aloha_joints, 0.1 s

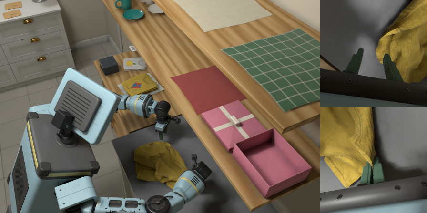R joints -61 147 77 63 -61 66 112, 644 -201 33, 1 43 -90, 100 -1 1, 3. L joints 110 15 -75 63 77 -96 -2, 628 106 64, -1 -1 -100, -75 -66 2, 45. Torso joints 365. Base. Camera 157 -948 1449, 28 65 -71, 91 -42 -2
[1.923, 0.261, -1.317, 1.104, 1.342, -1.674, -0.040, 0.41, -1.065, 2.558, 1.350, 1.103, -1.067, 1.154, 1.963, 0.02, 0.365, 0.000, 0.000, 0.000]

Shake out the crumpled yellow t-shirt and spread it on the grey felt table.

[1.907, 0.261, -1.341, 1.096, 1.341, -1.640, 0.039, 0.36, -1.066, 2.559, 1.350, 1.102, -1.066, 1.154, 1.962, 0.00, 0.365, 0.000, 0.000, 0.000]
